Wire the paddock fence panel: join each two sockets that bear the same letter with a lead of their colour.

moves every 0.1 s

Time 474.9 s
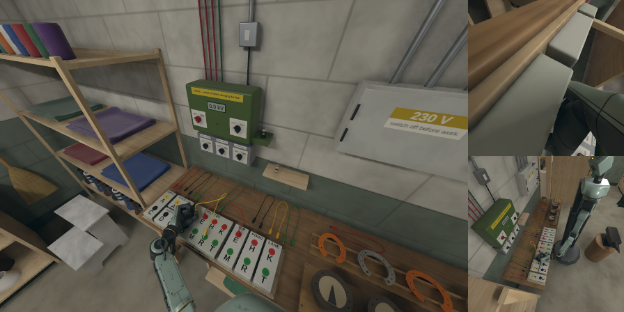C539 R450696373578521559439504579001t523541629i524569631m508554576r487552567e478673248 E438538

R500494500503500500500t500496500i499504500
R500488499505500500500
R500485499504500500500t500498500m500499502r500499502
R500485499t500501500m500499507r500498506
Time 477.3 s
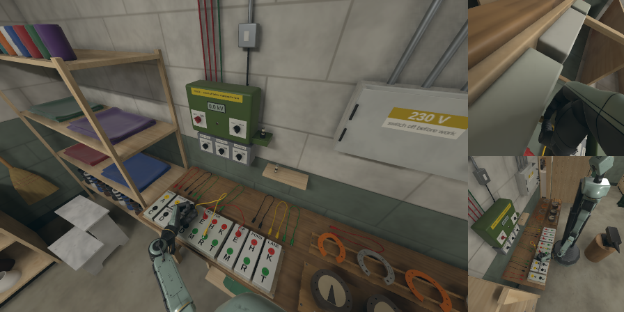C538 R450692373578517561439498579000t521546629i525565632m508553580r487549572e478673249 E438538

R501514500t501508496i501492496m500500501r500500501
R501513501t500499500i500500501m500500503
R501510501i500501500
R501506500t500498500m500500501
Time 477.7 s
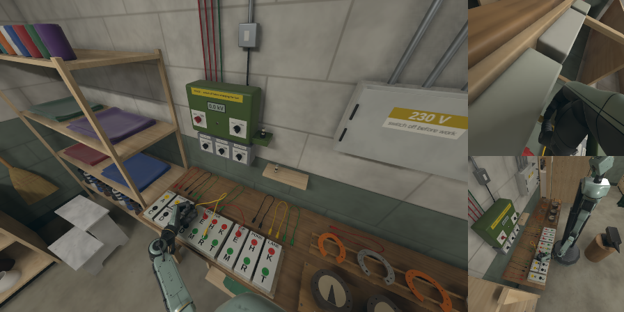C539 R450691373578517560439499579000t521545629i525566632m508553582r487549573e478673249 E438538

R501503500i500502500
R501499501t500496500i499504500
R501497500t500494500i499509500m500500502r500500502
R500496500t501491500i499512499m500499504r500500504
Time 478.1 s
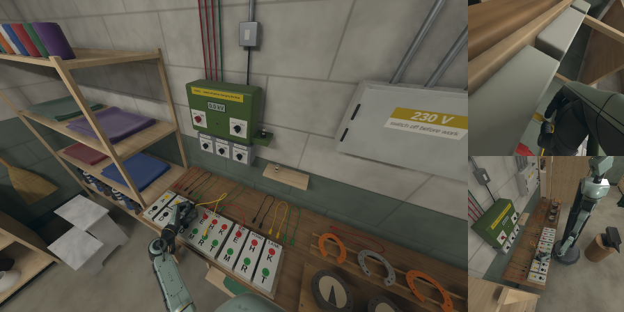C539 R450690372578518560439500579003t521540629i524572631m508553583r487549574e479673247 E438538

R498496498i499508499m500499504r500500505
R495495497t501497500i500503500m499500505
R492492494r500500502
R490485492i500499500r500500501
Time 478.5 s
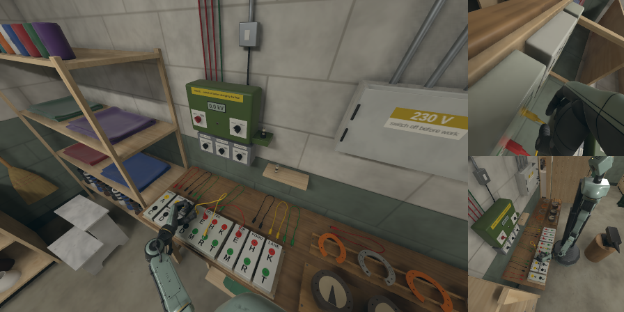C539 R448687370578517560439500579010t522536629i524578631m508552589r487549579e478673247 E438538

R489476490499499501500r500500501
R491470489498499502500
R499470488494497505500
R507475488489495508500
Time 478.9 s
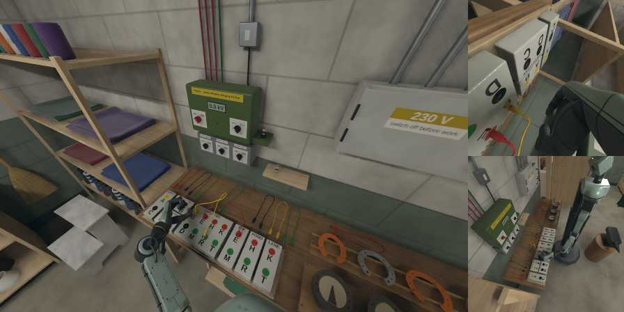C539 R446675365574526562436502576010t522536629i523577631m508552589r487549579e479674246 E438538

R514484488486494510500
R517493489485493512500
R518498490485492512500
R518499491485492512500
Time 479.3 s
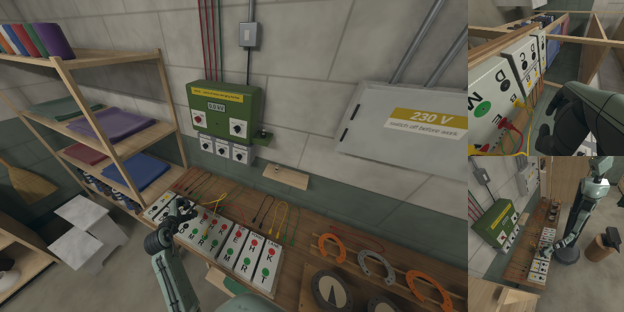C539 R452673360560552561426507567010t522536629i523577631m508552589r487549579e484674243 E438538

R518500491484493512500
R518501491484493512500
R518501491484493513500
R519501491483492513500
